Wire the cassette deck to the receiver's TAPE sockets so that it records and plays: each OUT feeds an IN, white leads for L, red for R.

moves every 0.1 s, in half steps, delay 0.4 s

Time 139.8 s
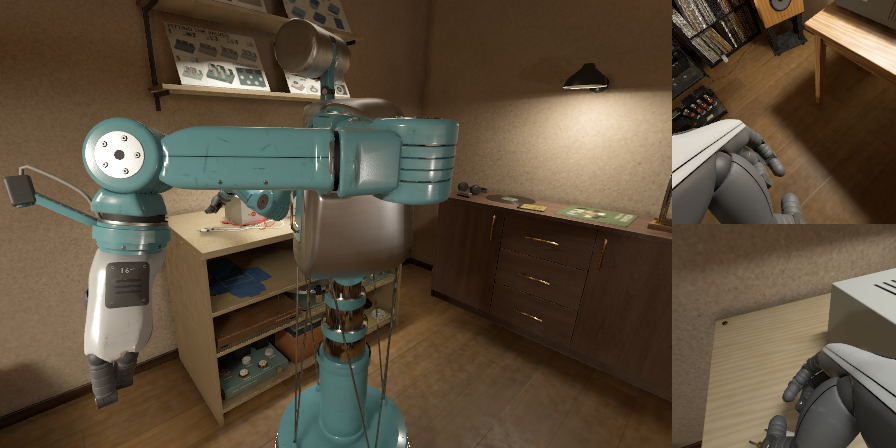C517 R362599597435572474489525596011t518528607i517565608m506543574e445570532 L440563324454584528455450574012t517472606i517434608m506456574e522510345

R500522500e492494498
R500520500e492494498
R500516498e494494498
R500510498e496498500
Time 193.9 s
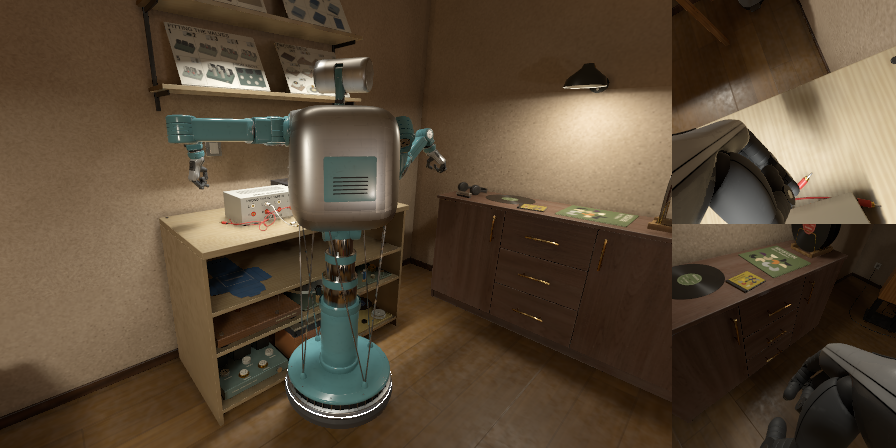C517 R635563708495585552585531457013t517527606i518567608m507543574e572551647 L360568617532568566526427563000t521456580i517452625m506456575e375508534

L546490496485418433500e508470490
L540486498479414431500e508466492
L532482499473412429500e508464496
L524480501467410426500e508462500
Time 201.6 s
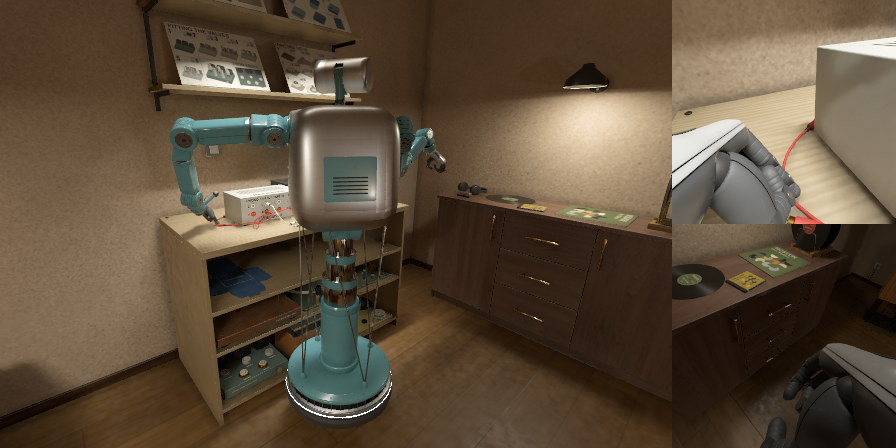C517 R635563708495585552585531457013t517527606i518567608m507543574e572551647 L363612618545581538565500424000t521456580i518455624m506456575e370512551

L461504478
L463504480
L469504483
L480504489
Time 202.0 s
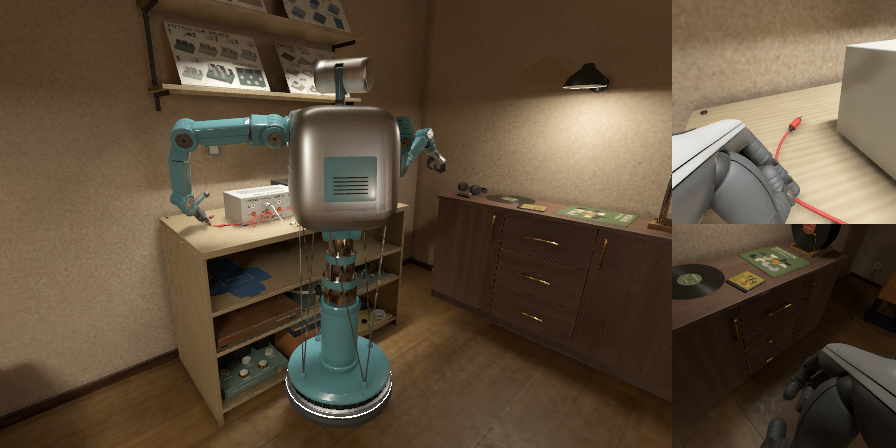C517 R635563708495585552585531457013t517527606i518567608m507543574e572551647 L355612615545580538565500424000t521456580i517453624m506456575e370513551

hold
hold
hold
hold
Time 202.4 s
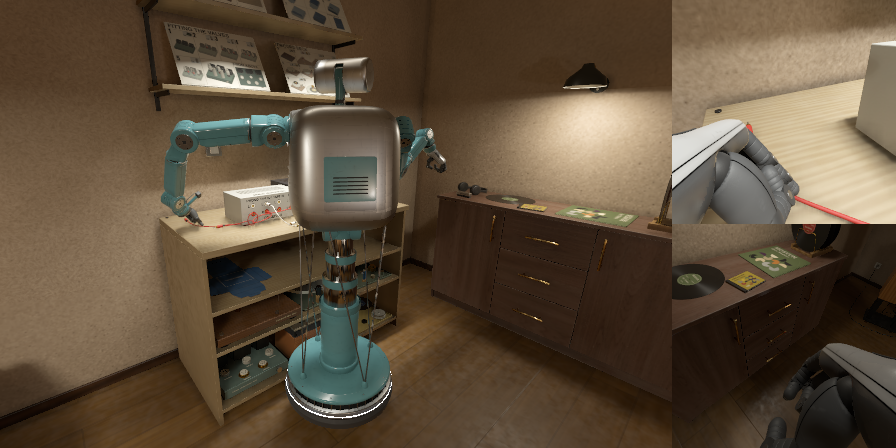C517 R635563708495585552585531457013t517527606i518567608m507543574e572551647 L348612611545580538565500424000t521456580i517451625m506456575e370514552

Li499496501
hold
L498498498
L498482498
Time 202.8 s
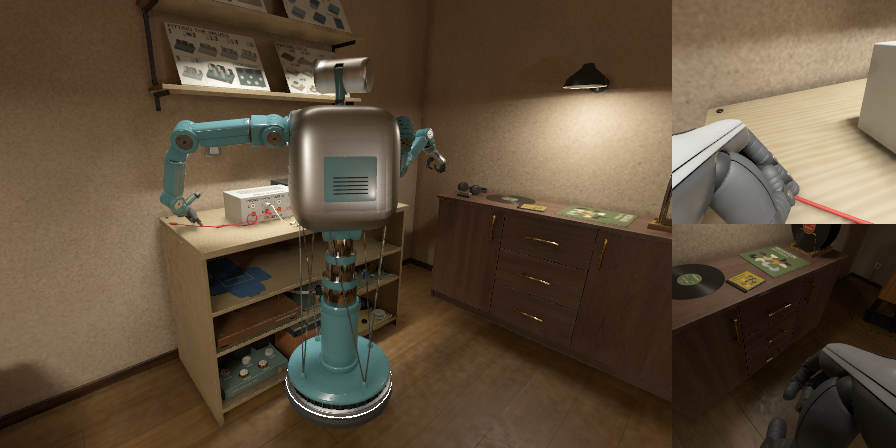C517 R635563708495585552585531457013t517527606i518567608m507543574e572551647 L348612611545580538565500424000t521456580i517451625m506456575e370514552

L498464500
L500450502i499500500
L502434502i500501500
L500416500i500502499
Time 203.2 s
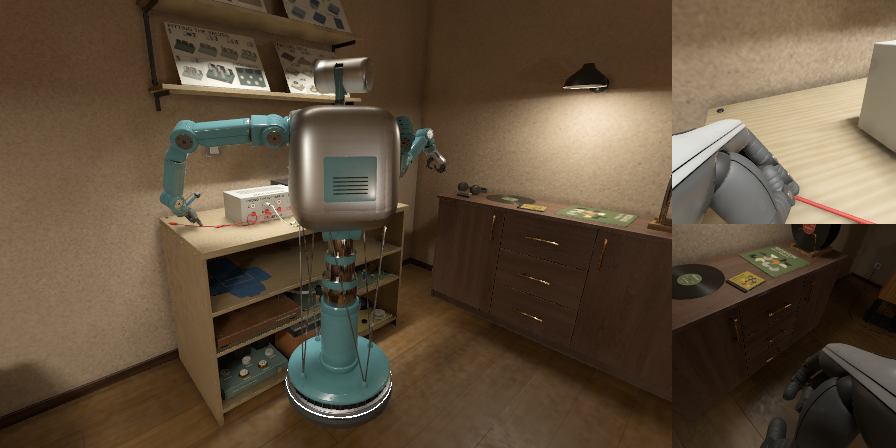C517 R635563708495585552585531457013t517527606i518567608m507543574e572551647 L348611610545581538565499424000t521456580i517451625m506456575e370514552

L500400500e518426463
L500392500
L500390500i500501500
L502394500i500502500
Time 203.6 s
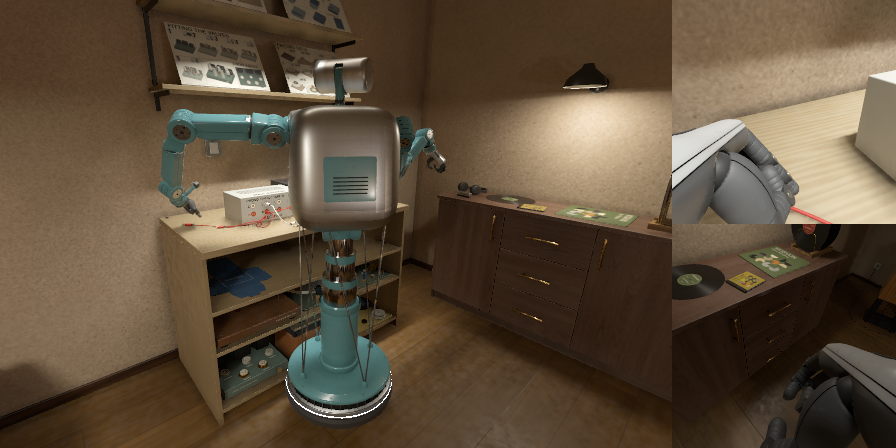C517 R635563708495585552585531457013t517527606i518567608m507543574e572551647 L348597611545581538565500424000t521456580i517451625m506456575e371501546

L502410502i500501500
L500434502i500499500
L500460500
L500482500i500499500
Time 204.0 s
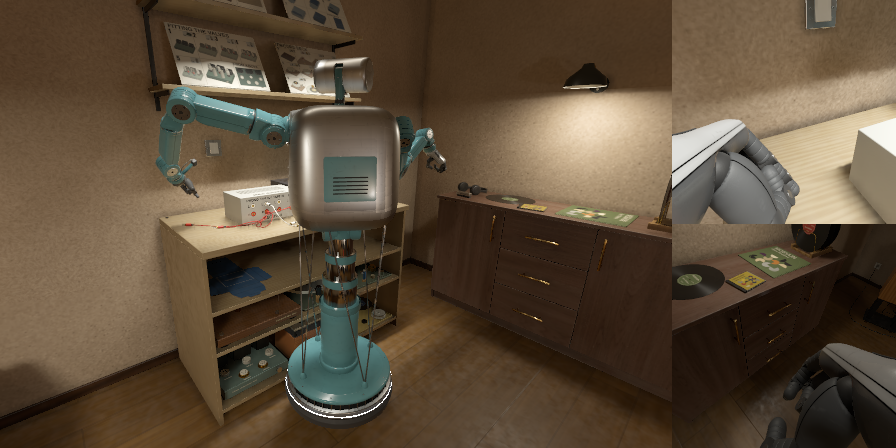C517 R635563708495585552585531457013t517527606i518567608m507543574e572551647 L348576611544581538565500424000t521456580i517452624m506456575e375488541

hold
Li500498501
hold
hold
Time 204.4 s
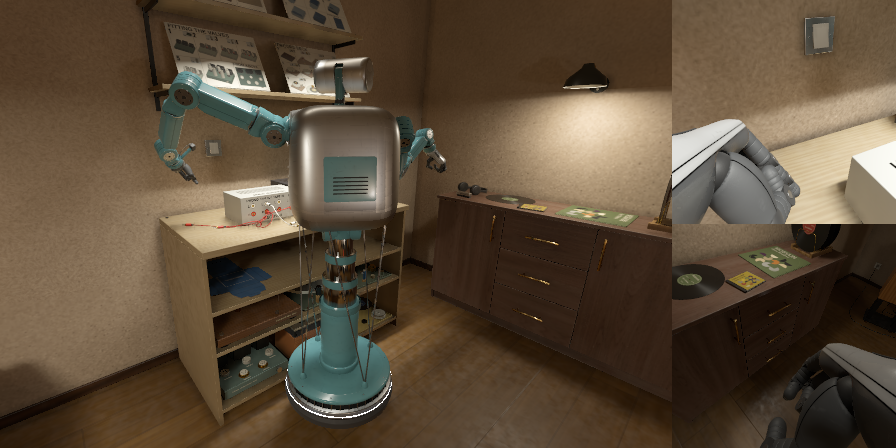C517 R635563708495585552585531457013t517527606i518567608m507543574e572551647 L348564611545581538565500424000t521456580i518454624m506456575e380477541

R490500504502496494500
R478500505505492488500
R462502508507486482500
R449500512511482476500
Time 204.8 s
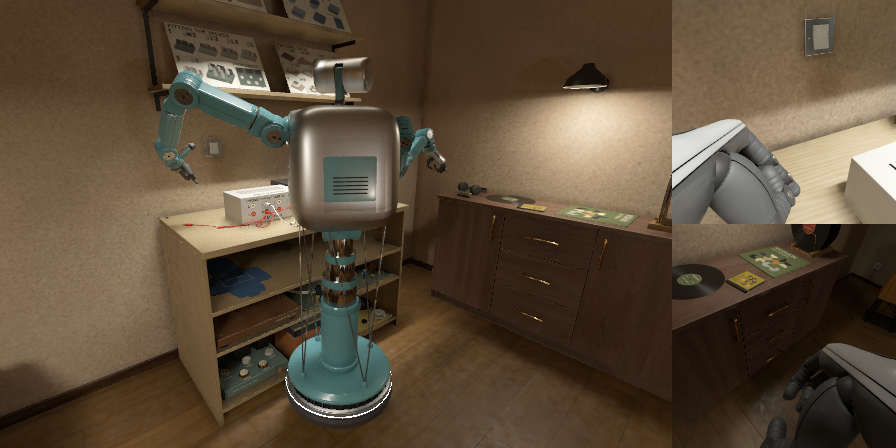C517 R635563708495585552585531457013t517527606i518567608m507543574e572551647 L348564611545581538565500424000t521456580i518453624m506456575e380477541

R443502513513480475500
R443502515511478474500
R445502515511478474500
R449502514511480474500
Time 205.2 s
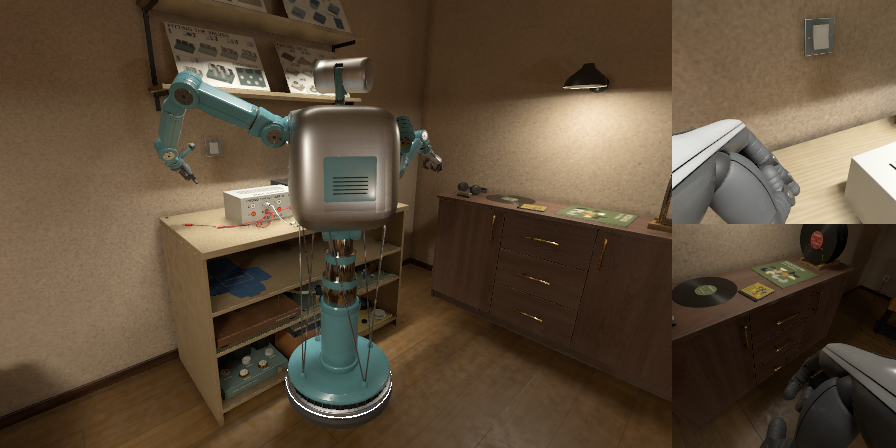C517 R628563710501583556592522467013t517527606i518567608m507543574e566557642 L348564611545581538565500424000t521456580i518452625m506456575e380477541

R459502510509486480500e490530463
R474500507507490488500e503522472
R488500503504494494500
hold
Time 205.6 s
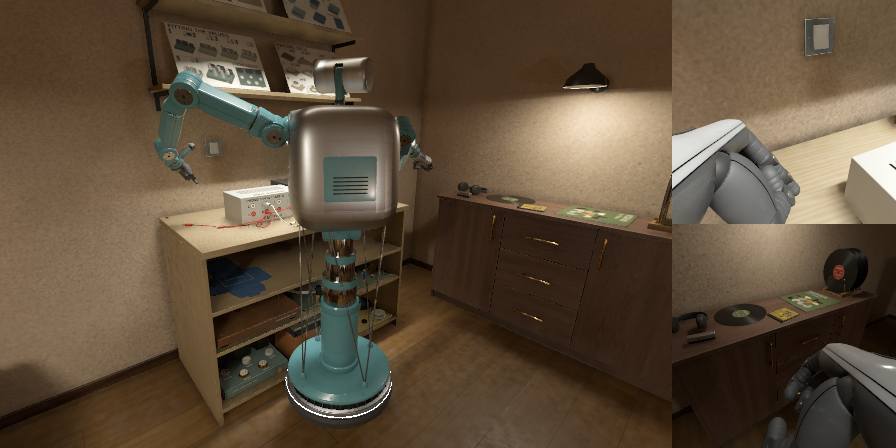C517 R617563713506578563598508481013t517527606i518567608m507543574e560564636 L348564611545581538565500424000t521456580i518452625m506456575e380477541

R498502500
hold
hold
hold
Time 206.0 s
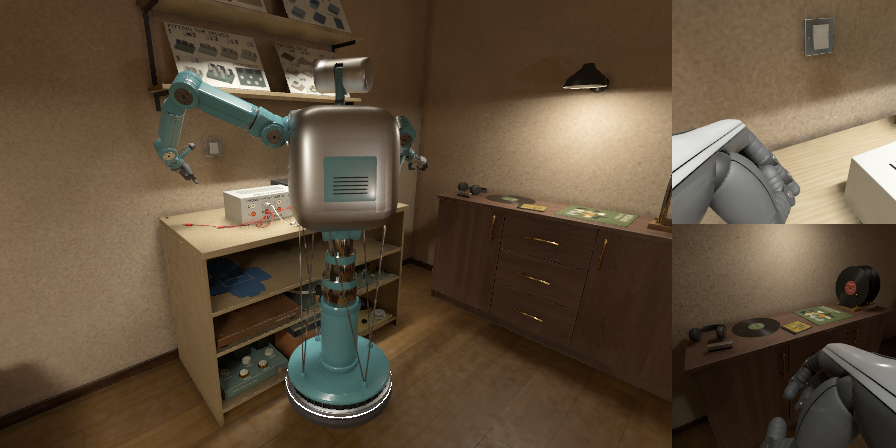C517 R613563714508574567599500488013t517527606i518567608m507543574e559569630 L348564611545581538565500424000t521456580i518452625m506456575e380477541

B500500502
B499501506
B498502512
B498502518
B497503524
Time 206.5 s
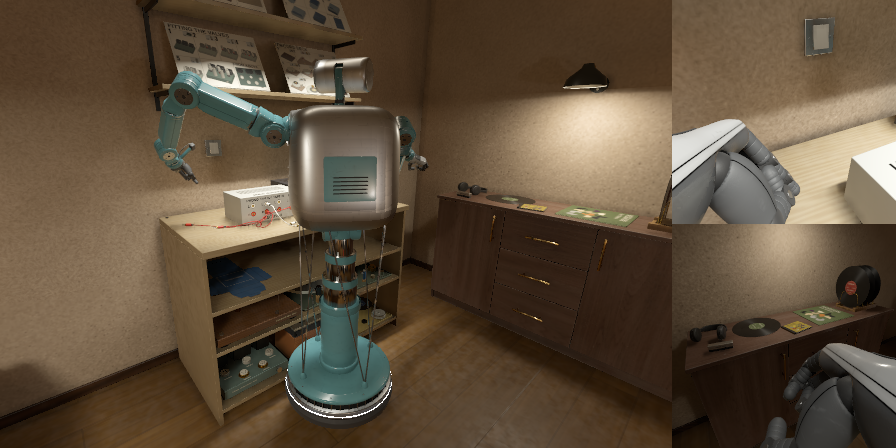C517 R612563714508574567599500488013t517527606i518567608m507543574e559569630 L348564611545581538565500424000t521456580i518452625m506456575e380477541

B496504531
B496505537
B495505542
B494506547
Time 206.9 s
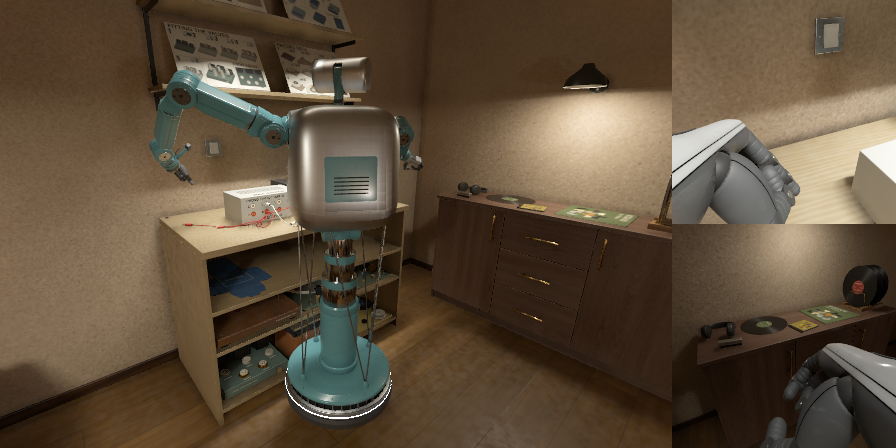C517 R605563718505574567600500492013t517527606i518567608m507543574e556569631 L345564603543581540568500427000t521456580i518452625m506456575e380477535

B493506552
B493507556
B493508561
B492508565
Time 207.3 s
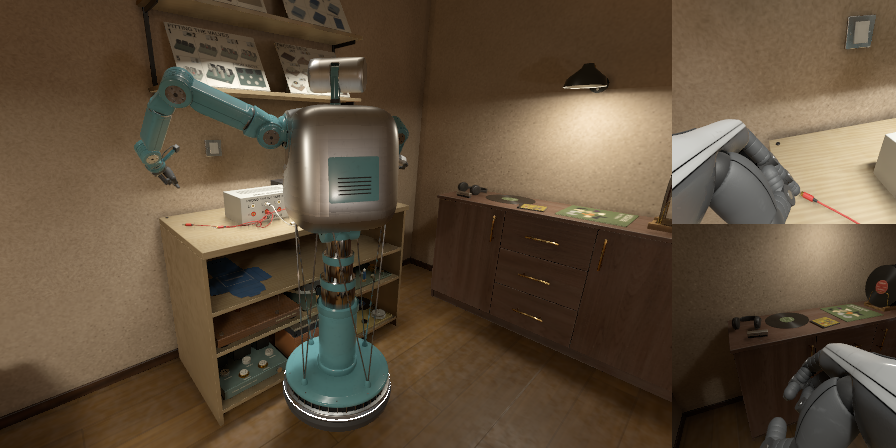C517 R583563726497574567600500504013t517527606i518567608m507543574e546569634 L340564581538581545577500436000t521456580i518452625m506456575e382477519

B491508569
B491509572
B491509575
B490510577
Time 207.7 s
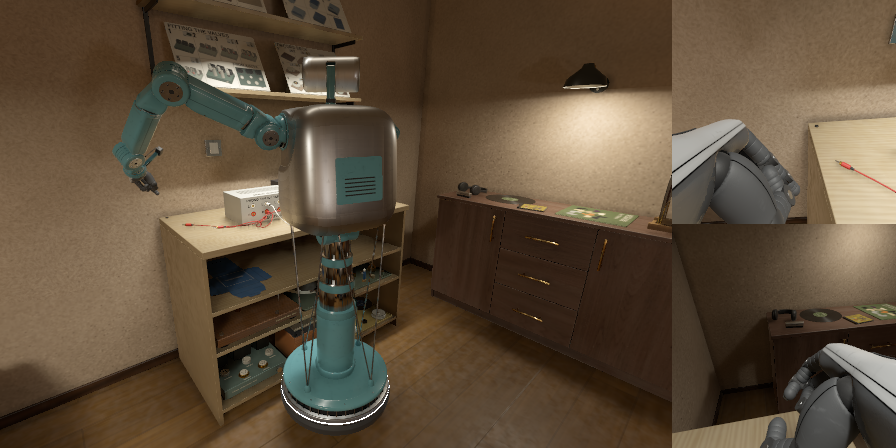C517 R544563734483574565597500525013t517527606i518567608m507543574e525569636 L336564541528581552588500453000t521456580i518452625m506456575e392477487

B490510579
B490510581
B490510582
B489510582
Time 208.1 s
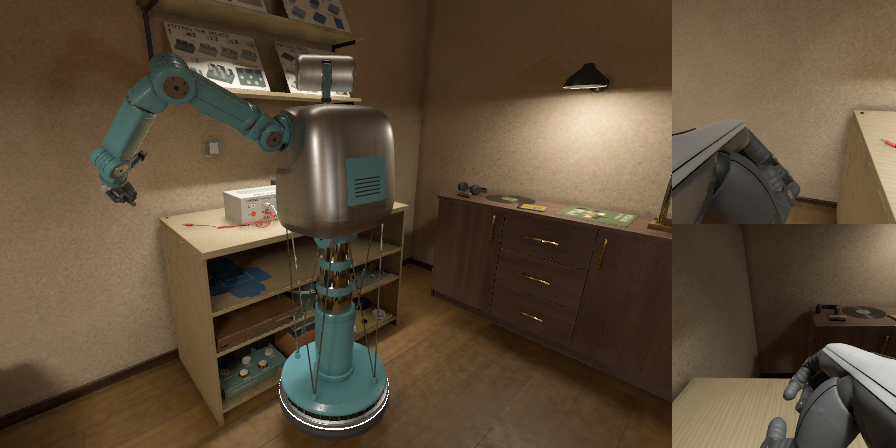C517 R500563733469574559588500547013t517527606i518567608m507543574e504569633 L342564497515581557597500475000t521456580i518452625m506456575e408477457

B489510582
B490510581
B490509580
B490509579
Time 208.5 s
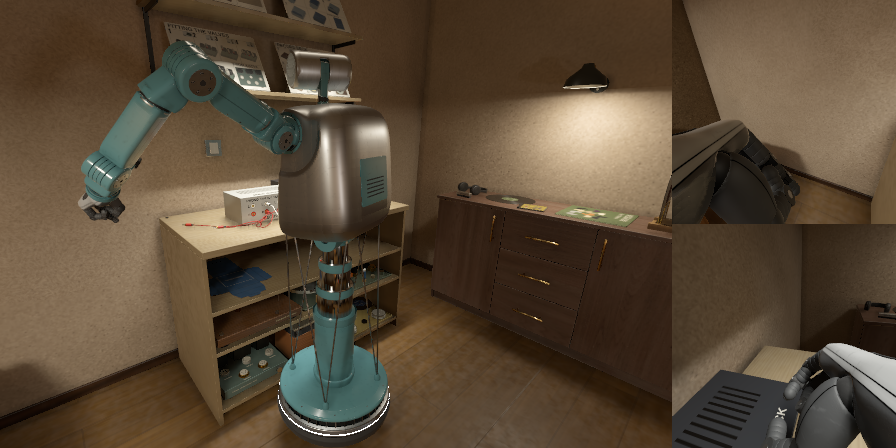C517 R458563723456574551576500565013t517527606i518567608m507543574e487569627 L357564457502581559600500497000t521456580i518452625m506456575e427477437

B490510578
B491510575
B491509572
R500500502 B491508569
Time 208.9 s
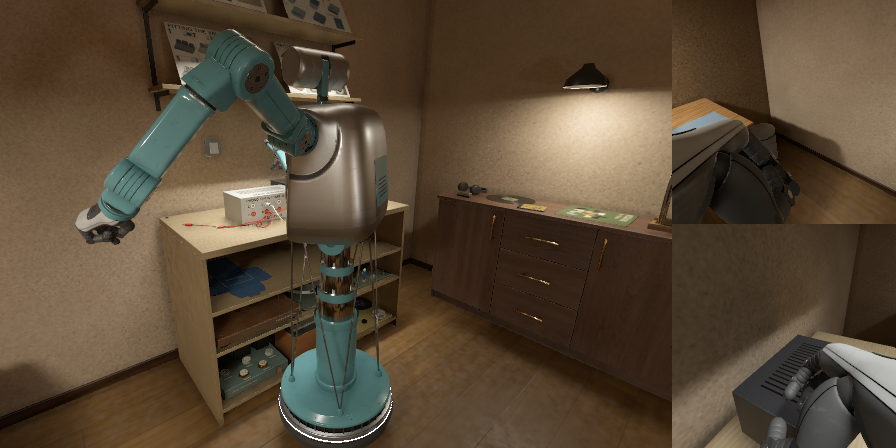C517 R416563700445574538557500582013t517527606i518567608m507543574e468569615 L385564418487581558597500522000t521456580i518452625m506456575e458477415

B492508565
B492507561
B493507557
B494507552
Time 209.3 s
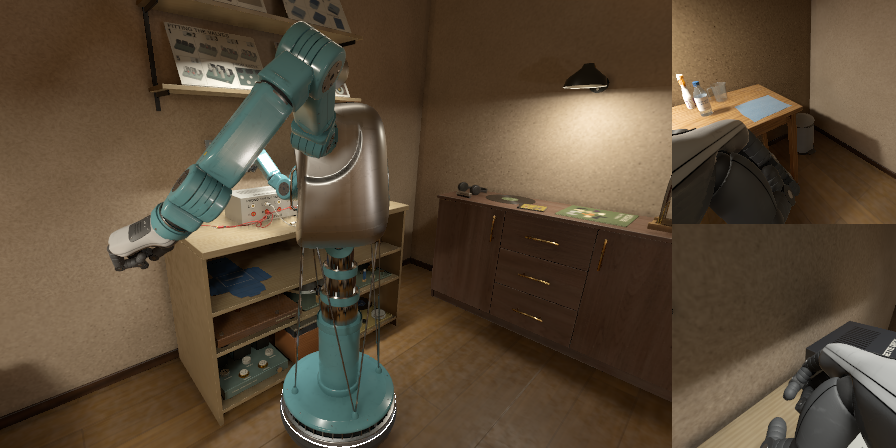C517 R383563670438574524536500593013t517527606i518567608m507543574e453569599 L418564388474581553590500544000t521456580i518452625m506456575e490477403

B494506547
B495505542
B496504536
B496504531
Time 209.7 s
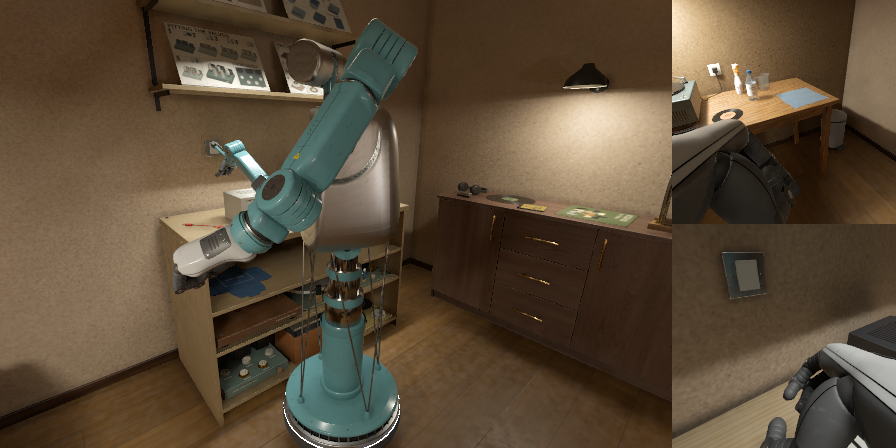C517 R360563638434574511516500599013t517527606i518567608m507543574e442569581 L453564369464581547579500562000t521456580i518452625m506456575e524477398

B497504525
B498503518
B499501512
B499500506
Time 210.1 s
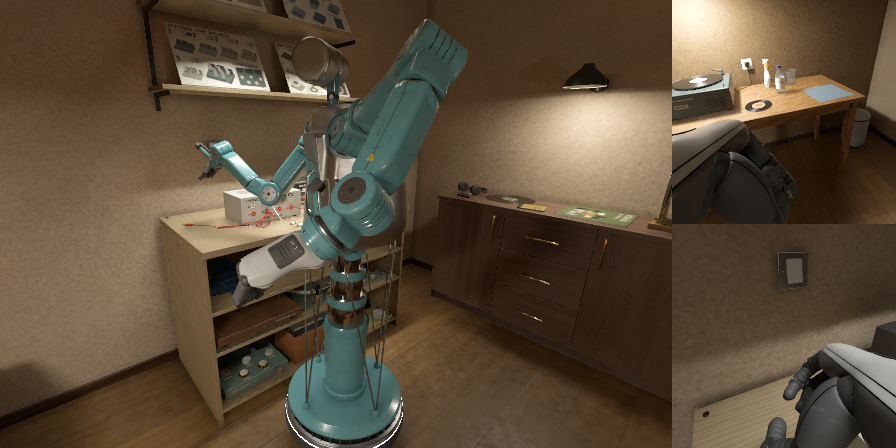C517 R350563618433574503505500600013t517527606i518567608m507543574e439569571 L474564362459581542571500571000t521456580i518452625m506456575e541477399

hold
hold
hold
hold
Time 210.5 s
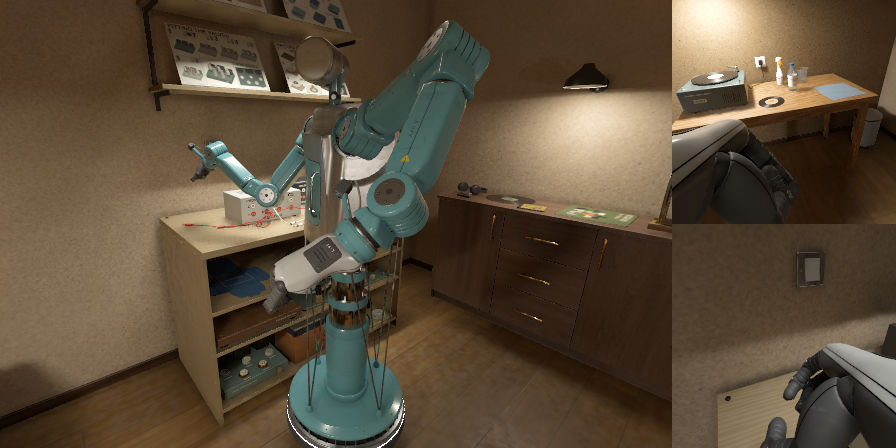C517 R347563611433574500501500600013t517527606i518567608m507543574e438569567 L481564360457581540568500573000t521456580i518452625m506456575e547477400

hold
R506508508500502500500
R511520515
R507542512500502500500
R502564504
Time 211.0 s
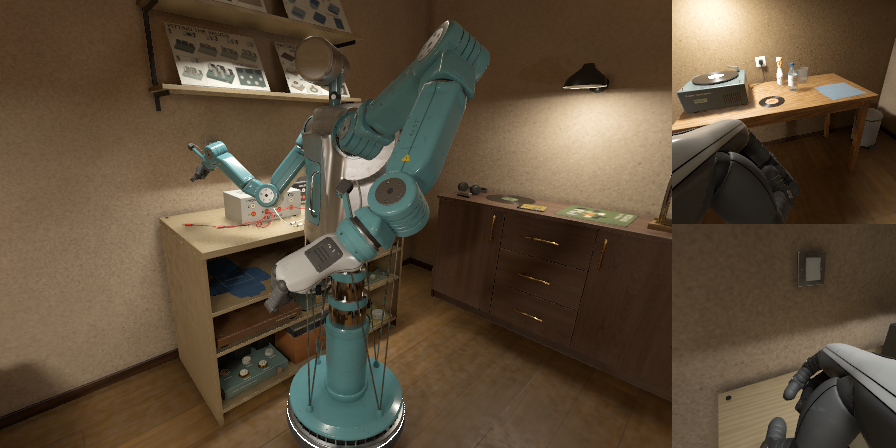C517 R347563611433574500500500600013t517527606i518567608m507543574e438569567 L481564360457581540568500573000t521456580i518452625m506456575e547477400

R500578500
R500578500
R500578500
R500578500
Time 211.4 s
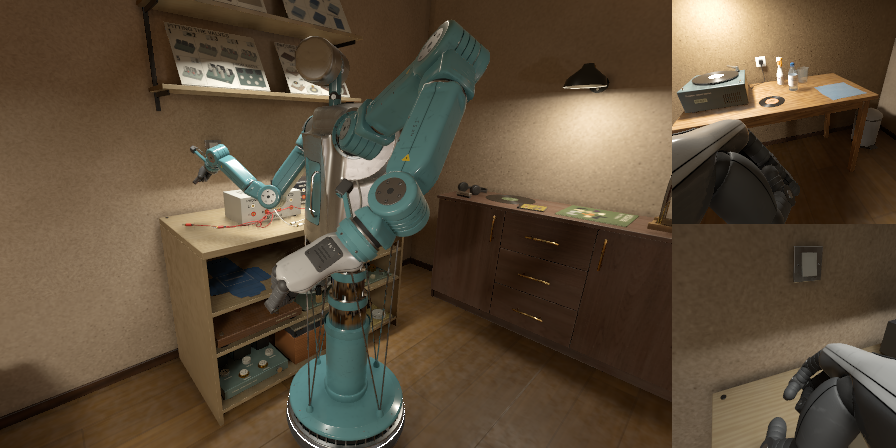C517 R349568613433574501502500600013t517527606i518567608m507543574e440571568 L481564360457581540568500573000t521456580i518452625m506456575e547477400

R500578500
R500572500
R500556500
R502540500
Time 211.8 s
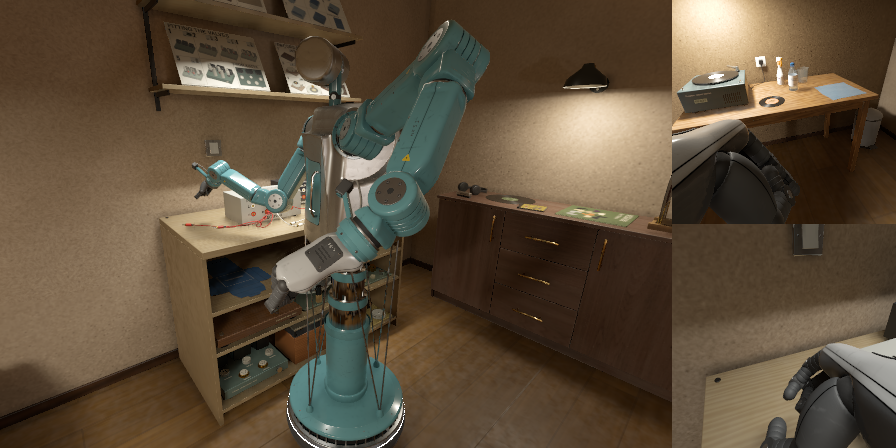C517 R349586613433574501502500600013t517527606i518567608m507543574e448576569 L481564360457581540568500573000t521456580i518452625m506456575e547477400

R502520500
R500506500
hold
hold
